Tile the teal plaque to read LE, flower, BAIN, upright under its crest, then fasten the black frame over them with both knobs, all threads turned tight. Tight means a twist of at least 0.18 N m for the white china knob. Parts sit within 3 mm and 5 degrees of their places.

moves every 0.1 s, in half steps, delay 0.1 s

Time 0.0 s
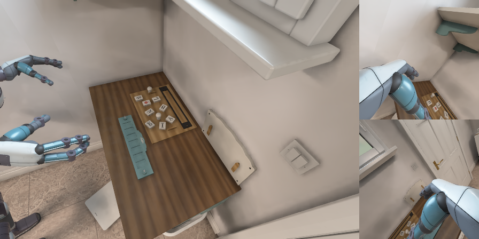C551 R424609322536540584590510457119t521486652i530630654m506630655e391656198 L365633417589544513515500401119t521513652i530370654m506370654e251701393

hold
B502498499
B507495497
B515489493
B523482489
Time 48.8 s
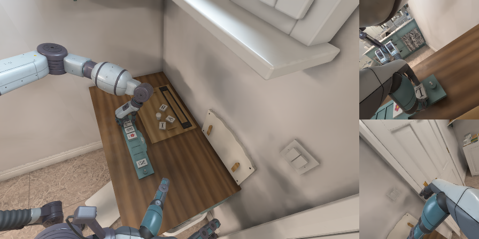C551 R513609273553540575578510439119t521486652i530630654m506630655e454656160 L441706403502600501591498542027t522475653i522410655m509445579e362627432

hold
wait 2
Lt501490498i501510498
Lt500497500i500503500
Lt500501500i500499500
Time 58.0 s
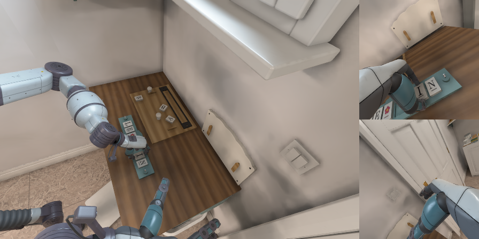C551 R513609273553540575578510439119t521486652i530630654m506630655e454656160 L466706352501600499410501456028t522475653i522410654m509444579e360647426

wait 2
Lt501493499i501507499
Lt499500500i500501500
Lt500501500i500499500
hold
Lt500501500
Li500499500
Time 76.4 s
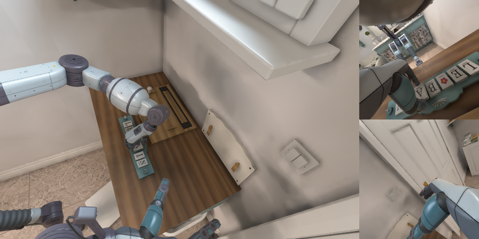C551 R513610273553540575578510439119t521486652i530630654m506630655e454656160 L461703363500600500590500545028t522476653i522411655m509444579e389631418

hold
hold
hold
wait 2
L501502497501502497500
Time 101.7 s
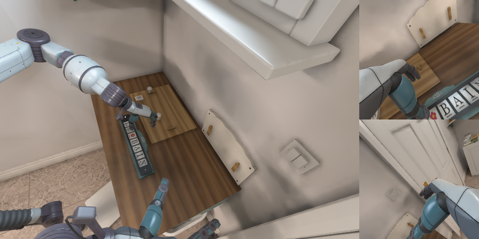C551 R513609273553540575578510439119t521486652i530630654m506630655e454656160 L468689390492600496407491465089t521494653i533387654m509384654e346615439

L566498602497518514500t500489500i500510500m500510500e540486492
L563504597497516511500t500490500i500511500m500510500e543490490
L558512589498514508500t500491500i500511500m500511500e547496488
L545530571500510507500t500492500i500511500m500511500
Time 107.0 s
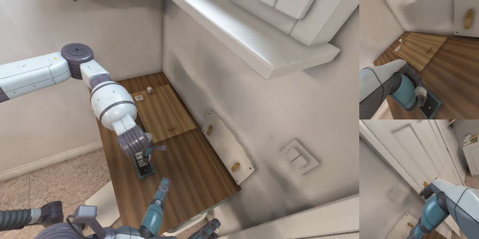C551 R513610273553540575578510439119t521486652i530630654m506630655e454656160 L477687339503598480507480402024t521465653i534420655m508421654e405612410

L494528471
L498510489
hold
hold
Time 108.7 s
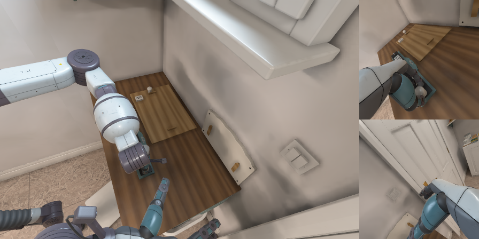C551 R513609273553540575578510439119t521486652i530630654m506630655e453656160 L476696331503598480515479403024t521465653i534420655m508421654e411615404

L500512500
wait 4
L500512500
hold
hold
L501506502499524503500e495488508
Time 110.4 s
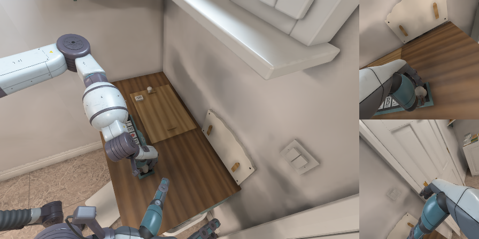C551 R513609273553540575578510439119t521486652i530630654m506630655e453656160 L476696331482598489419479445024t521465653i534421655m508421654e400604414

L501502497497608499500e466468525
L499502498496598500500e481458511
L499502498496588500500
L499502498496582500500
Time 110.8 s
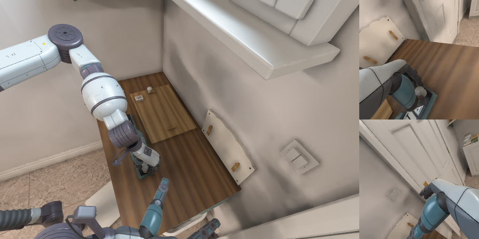C551 R513609273553540575578510439119t521486652i530630654m506630655e453656160 L476696331479598504403479515024t522465653i534421655m508421654e394598419

L499502498498580501500e500490500
L497502499498578501500
L497502499498576501500
L497502499498576501500
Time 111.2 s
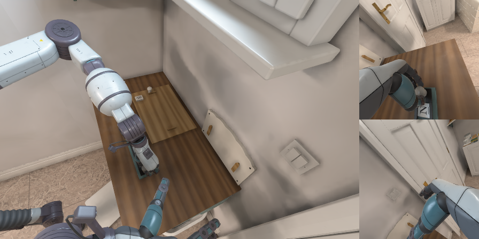C551 R513609273553540575578510439119t521486652i530630654m506630655e454656160 L476696331485598514426479564024t522465653i534420655m508421654e394595419

L497502499499578503500e507556496
L497502499499580503500
L496502500499584503500
L496502500499592503500e533532473
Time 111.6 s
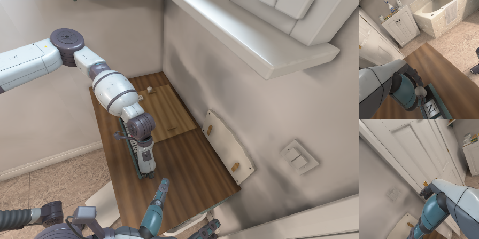C551 R513609273553540575578510439119t521486652i530630654m506630655e453656160 L476696330494598520469479593024t522465653i534420655m508421654e395604418

L496502500499600503500
L497502502501608502500e548516459
L495502503500614500500e552508455
L496502505501618502500
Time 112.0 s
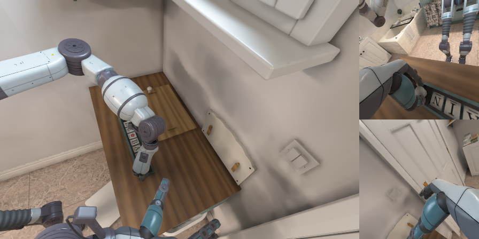C551 R513609273553540575578510439119t521486652i530630654m506630655e453656160 L476696330508598519535479592024t522465653i534420655m508421654e402610412

L498502504501618502500e552496450
L498502504503618501500
L499502505503618501500e541480456
L501502506503618501500
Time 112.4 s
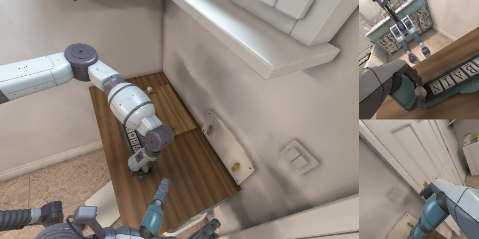C551 R513609273553540575578510439119t521486652i530630654m506630655e454656160 L476696330520598507590479537024t522465653i534420655m508421654e411610404

L501500506503610501500e528472469
L500500504503590501500
L502500503503564501500
L501502502502532499500
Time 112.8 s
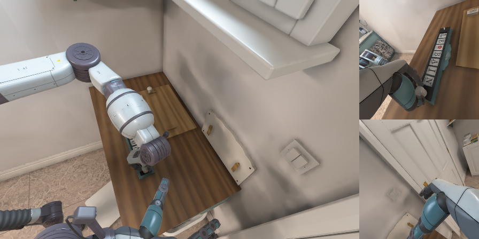C551 R513609273553540575578510439119t521486652i530630654m506630655e453656160 L475696331519598492592479466024t522465653i534420655m508421655e416605399

L501500502502510499500
hold
hold
L501502502500500500500t501485496i499509497m500507497
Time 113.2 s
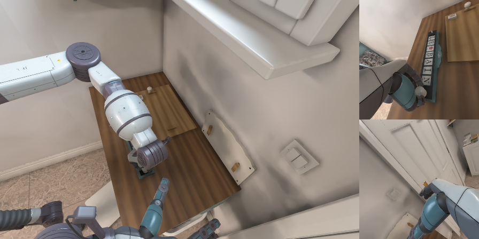C551 R513609273553540575578510439119t521486652i530630654m506630655e453656160 L475696331518598490585479452024t522465653i534420655m508421655e417605398

Lt500498500i500502500m500501500
Lt500501500i500499500m500499500
hold
Lt500500499i500499500m500499500
Lt501500500i500499500m500499500
Lt500502500i500497500m500497500
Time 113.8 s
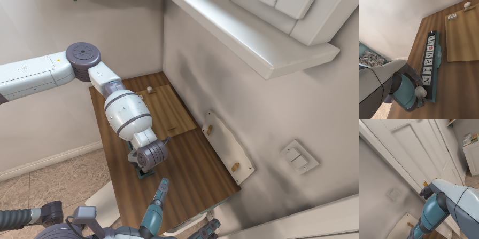C551 R513609273553540575578510439119t521486652i530630654m506630655e453656160 L476696331518598490585479452028t521467653i534419655m508420655e417605398

L500500500t501503500i499497500m500496500
hold
Lt500501500i500498500m500498500
L500500500500490500500t500499501i500499500
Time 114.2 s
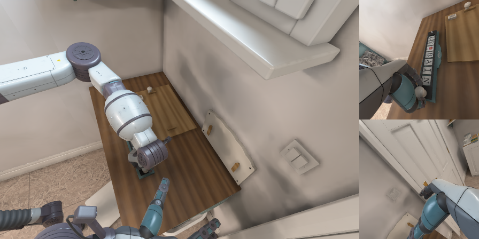C551 R513609273553540575578510439119t521486652i530630654m506630655e453656160 L476696331518598490585479452034t522470653i533416655m508416655e417605398

L500500500500468500500m501500500e500502500
L499500498500440500500
L500498496500410500500e488516514
L500502496500392500500
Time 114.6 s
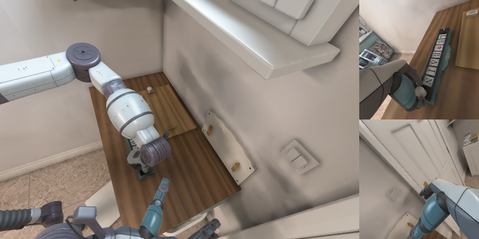C551 R513609273553540575578510439119t521486652i530630654m506630655e453656160 L476696331520598496595479478034t522469654i533415655m509415655e416606398

L502500496500384500500e470520532
L501500497500382500500
L502498496499382498500e457508545
L501500497499382498500
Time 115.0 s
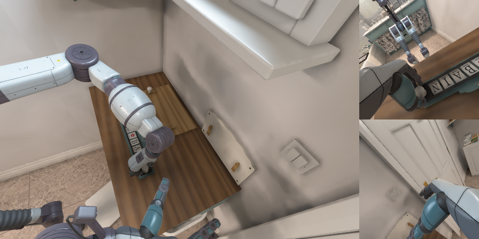C551 R513609273553540575578510439119t521486652i530630654m506630655e453656160 L476696331517598513582479554034t522469654i533415655m509415655e411610404

L504500500499382498500e447494551
L504500500499384498500
L504498500498392497500e452480541
L502500499498400497500e458472535
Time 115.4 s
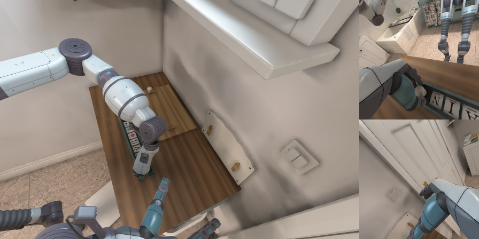C551 R513609273553540575578510439119t521486652i530630654m506630655e454656160 L476696331503598522517478596033t522469654i533415655m509415655e402609413

L503498501498408497500e467452527
L503500501499416498500
L503498501499420498500e482456513
L503500501499424498500
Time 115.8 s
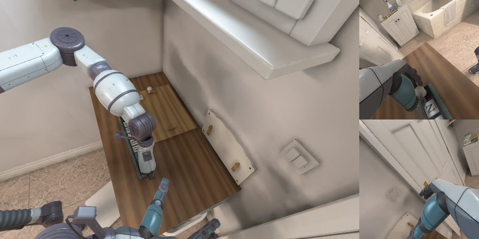C551 R513609273553540575578510439119t521486652i530630654m506630655e453656160 L476696330490598519458478588033t522469654i533415655m509415655e396601418

L502498503501426497500e494452501
L502498503501426497500
L501498502501426497500
L498504501501424497500e500500500
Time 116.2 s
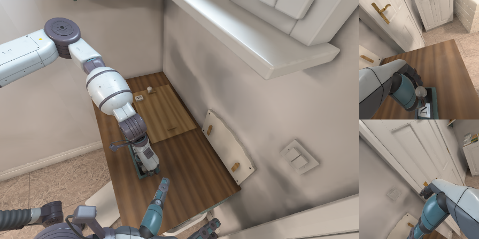C551 R513609273553540575578510439119t521486652i530630654m506630655e453656160 L476696331482598512419479555033t522469654i533415655m509415655e394593418

L501500502502422499500
L502498503502416499500
L500500504502408499500e517516490
L500500504503400498500
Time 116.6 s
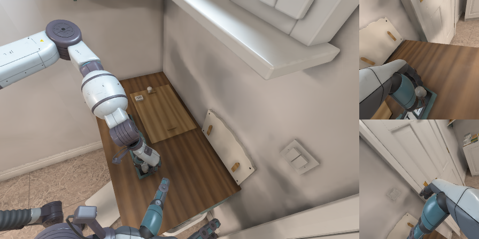C551 R513609273553540575578510439119t521486652i530630654m506630655e453656160 L476696331479598500402479503033t522469654i533415655m509415655e395595418

L499500503504392500500e539520472
L498500501503386501500e547522462
L497500502503384501500
L494502501503382501500e550530456
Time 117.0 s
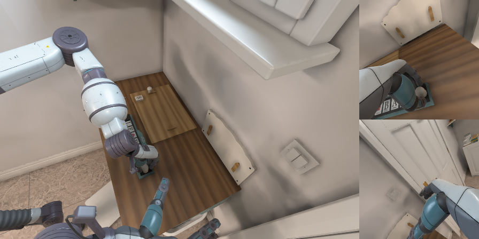C551 R513609273553540575578510439119t521486652i530630654m506630655e453656160 L476696331486598483434478428034t522469654i533415655m509415655e403601412

L494500501504382502500
L496500500504390502500t499496500i501504500m500503500e545534454
L497502499504410502500t499494500i501507500m500505500
L496500498504436502500t500498500m500505500
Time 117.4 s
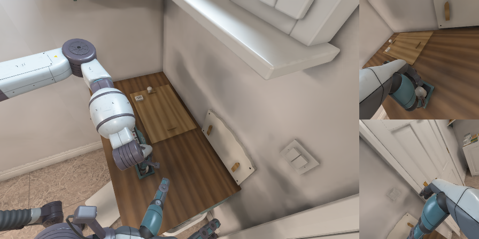C551 R513609273553540575578510439119t521486652i530630654m506630655e454656160 L476696331500598478494478403030t521467654i534417655m509417655e409606406

L496502500502466503500t501498499m500501499
L499502498501498502500t502490497i499504498m500504498
L500502500501532502500t502480495i498508497m499508497e498482504
L502500499501562502500t503477494i498510497m499509497
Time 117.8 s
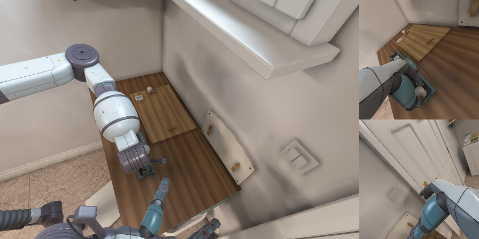C551 R513610273553540575578510439119t521486652i530630654m506630655e453656160 L476696331503598479511479403026t521466653i534421655m509419654e412609403

L503500501498590501500t502480494i498509497e474466527
L503500501498610501500t502478494i498511497m500509497
L503500501497618499500t502476493i498512496m500511496e454466544
L502502499497618499500t502475492i498513496
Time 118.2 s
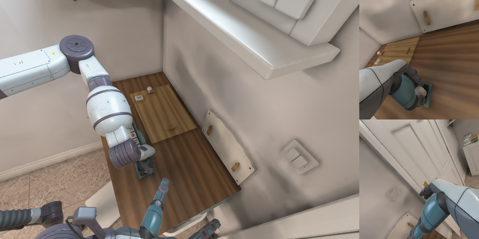C551 R513609273553540575578510439119t521486652i530630654m506630655e453656160 L476696331489598482451479415024t522464653i533421654m509420654e408603408

L502502499497618499500e450472542
L502500499497616499500
L502502499497612499500e457476533
L501502497497606499500e472464519
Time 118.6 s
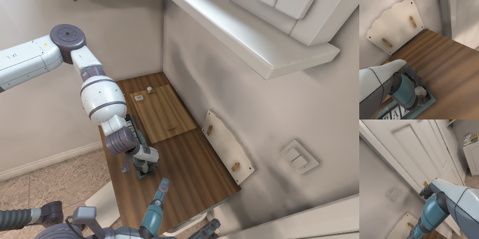C551 R513609273553540575578510439119t521486652i530630654m506630655e453656160 L476696330479598496405479477024t522464653i533421654m509420654e399597415

L500500500497594499500
L500500500497584499500e490470503
L500500500497578502500
L500500500498576501500
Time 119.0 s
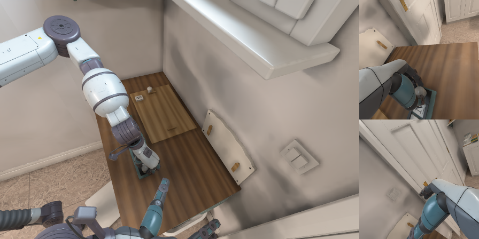C551 R513609273553540575578510439119t521486652i530630654m506630655e453656160 L476696330481598509410479538024t522464653i533421654m509420654e395591418

L500500500498574501500
L500500500498572501500t500475492
L500502500498574501500e500552504
L499502498498578501500e497590507
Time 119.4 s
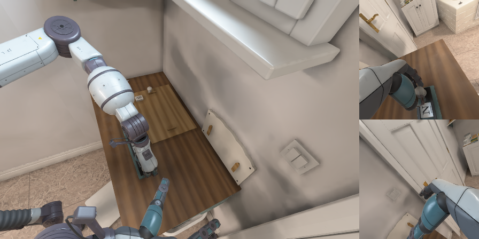C551 R513609273553540575578510439119t521486652i530630654m506630655e454656160 L476696330488598517440479577024t522464653i534421654m509420654e396591417

L498502501498582501500
L498502501498588504500
L498502501499594503500
L498502501499600503500
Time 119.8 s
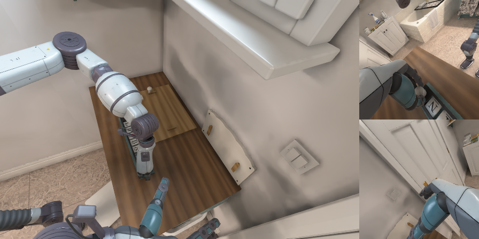C551 R513609273553540575578510439119t521486652i530630654m506630655e453656160 L476696331499598521493479598024t521464653i534421654m509420654e396605417

L498500501499608503500e548520459
L498500501499616503500e556508450
L498500501501620502500
L499500503501620502500e550494451
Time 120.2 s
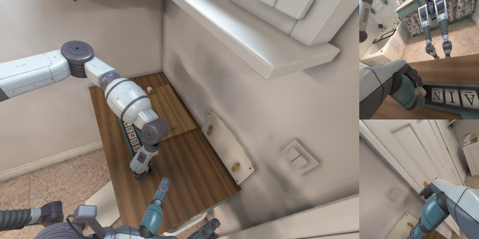C551 R513609273553540575578510439119t521486652i530630654m506630655e454656160 L476696331514598516562479576024t521464653i534421654m509419654e405610410

L499500503501618502500e547486453
L499500503501618502500
L499500503501618502500e534478463
L499500503501610502500
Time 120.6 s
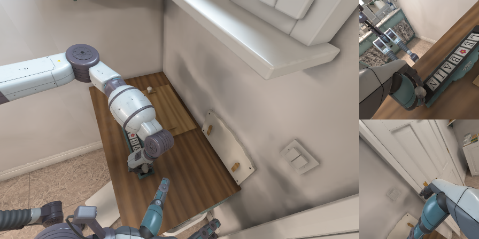C551 R513609273553540575578510439119t521486652i530630654m506630655e453656160 L476696331521598500597479507024t521464653i534421654m509419654e413609402

L501500502503590501500e520476479
L500500500503562501500
L500500500503532501500
hold
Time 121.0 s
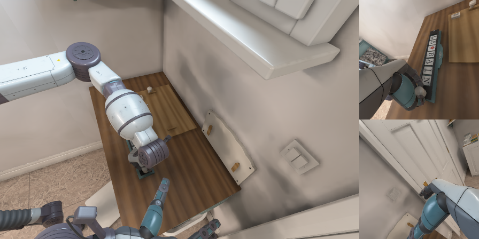C551 R513610273553540575578510439119t521486652i530630654m506630655e453656160 L476696331518598490586479454024t521464653i534421654m509419654e417605398

hold
Lt501480494i499510497m500509496
Lt500492498i500504499m500504499
Lt500501500i500499500m500499500
hold
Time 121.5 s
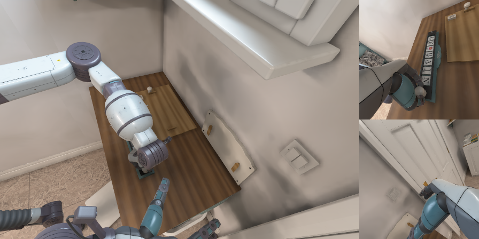C551 R513609273553540575578510439119t521486652i530630654m506630655e453656160 L476696331518598490585479452024t520464653i534421655m509419654e417604398

Li499499500m500499500
Lt500500499i499499500m500499500
Lt500502500i500497500m500497500
Lt500503500i500497500m500497500
L500500500500498500500i500497500
L499500498500478500500t500501500i500499500m500500499
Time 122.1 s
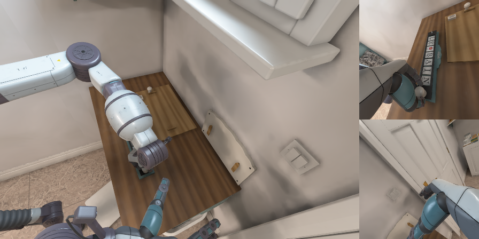C551 R513609273553540575578510439119t521486652i530630654m506630655e453656160 L476696331518598490586480453033t520469653i534416655m509415655e417605398

L499500498500450500500m500501500e494510506
L498500497500420500500t501500500
L501500497500398500500e480520521
L500502496500386500500
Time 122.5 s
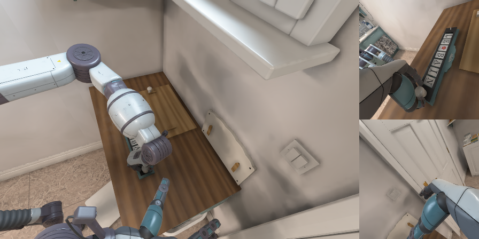C551 R513609273553540575578510439119t521486652i530630654m506630655e453656160 L476696331521598498597479489033t521469653i534416655m509416654e416607399

L501500497499382498500e466516537
L501500497499382498500
L503498498499382498500e453506547
L503500498499382498500e450500549
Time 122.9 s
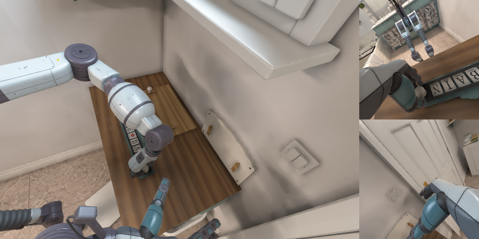C551 R513609273553540575578510439119t521486652i530630654m506630655e453656160 L476696331516598515574479563033t521469653i534416655m509416655e410610405

L503500498499382498500e449492547
L503500498499388498500
L503498501498396497500e452478541
L503500501498404497500e463458532
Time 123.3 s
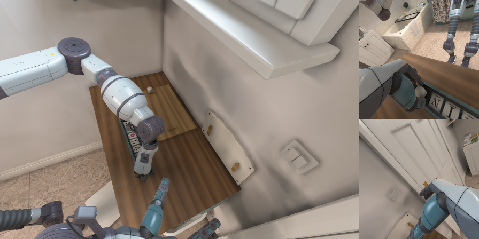C551 R513609273553540575578510439119t521486652i530630654m506630655e453656160 L476696330500598522507478597033t521469653i534416655m509416655e401609414

L504498502498412497500e471448525
L504498500499418498500
L503500501499420498500e480462514
L502500503501424497500e492452502
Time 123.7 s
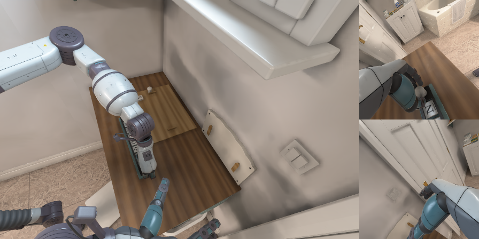C551 R513609273553540575578510439119t521486652i530630654m506630655e454656160 L476696330488598518450478584033t521469653i534416655m509416655e395601418

L502498503501426497500
L501498502501426497500e499474498
L498502501501424497500
L502500503501422497500
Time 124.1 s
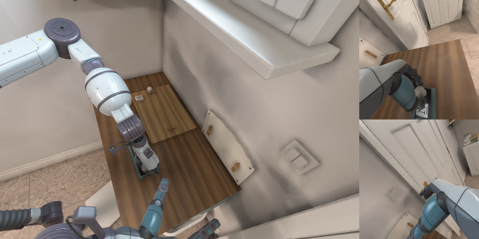C551 R513610273553540575578510439119t521486652i530630654m506630655e453656160 L476696331481598510414478547033t521469653i534416655m509416655e394594419

L502500503502418499500e509514495
L500500504502412499500
L501498502502404499500e526516482
L498500501502394499500
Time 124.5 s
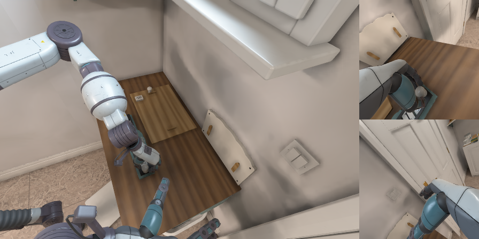C551 R513609273553540575578510439119t521486652i530630654m506630655e453656160 L476696331479598497403479492033t521469653i534416655m509416655e395596418

L498500504503388501500e547518462
L498500504503384501500
L497500502504382502500e552526455
L494502501504382502500e551530453
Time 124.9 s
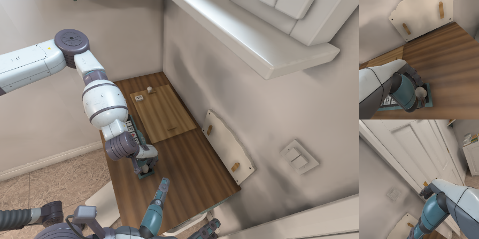C551 R513609273553540575578510439119t521486652i530630654m506630655e454656160 L476696331487598482437478425033t521469653i534416655m509416655e402600413

L495500499504386502500t500499500i500502500m500502500
L495502499504404502500t500495500i500505500m500505500
L497502499504426502500t500492500i500505500e526528470
L498500501504458502500t500496500i500506500m501500500
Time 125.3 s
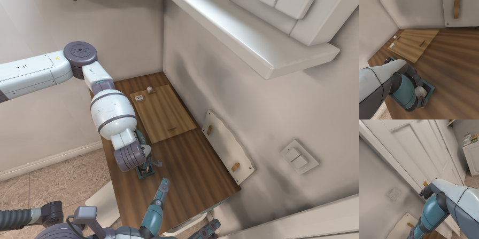C551 R513610273553540575578510439119t521486652i530630654m506630655e454656160 L476696331501598478503478402028t521467653i534419655m509418655e410608405

L497500499501488502500i500502499m500503499
L499502498501522502500t503487496i499506498m500508497
L502502499499552503500t504478493i498510496m499512495
L503500501499582503500t502481495i499509498m499509497e479468524
